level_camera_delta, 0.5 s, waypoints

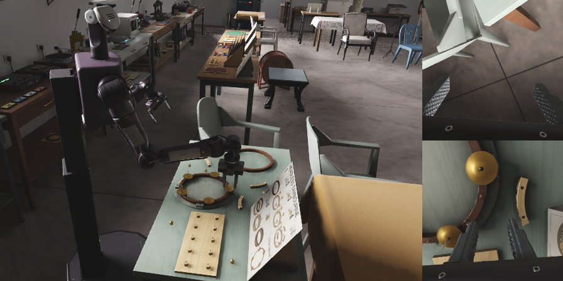R 115 872 1288, -1 100 0, 98 1 -20, 38. L -258 779 1881, 37 88 29, -58 47 -67, 110. Base. Camera 973, 2 45 89, 100 -3 0

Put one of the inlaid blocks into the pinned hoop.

R552540492499496499500 L500500500 B500500500
